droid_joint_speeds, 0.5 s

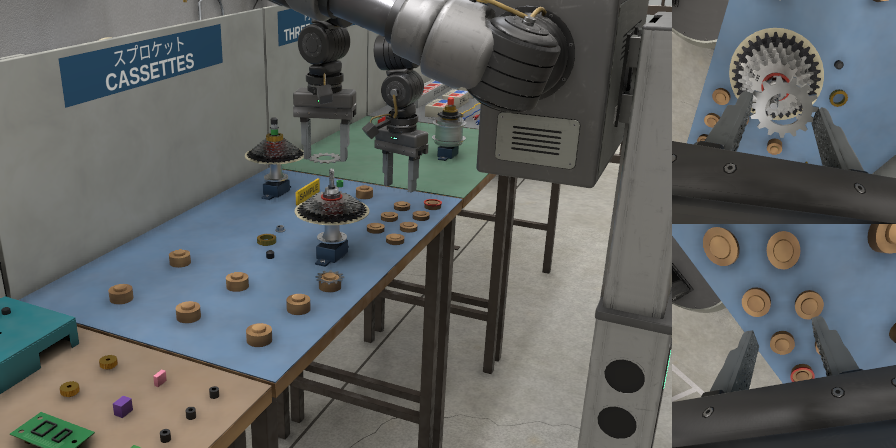R joints 98 28 -123 123 -62 -9 105, 416 -213 96, 0 0 -100, 97 -25 0, 54. L joints 108 3 -108 100 -70 15 113, 473 22 220, 0 0 -100, 96 26 0, 60. Torso joints 826. Base. Camera -190 1253 648, 43 -82 -38, -89 -46 0

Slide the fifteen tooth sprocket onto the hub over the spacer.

[-0.20, 0.55, -0.08, -0.02, 0.06, -0.23, -0.59, 0.51, 0.00, -0.06, -0.09, 0.00, 0.10, -0.01, 0.05, 0.55, 0.002, 0.000, 0.000, 0.000]
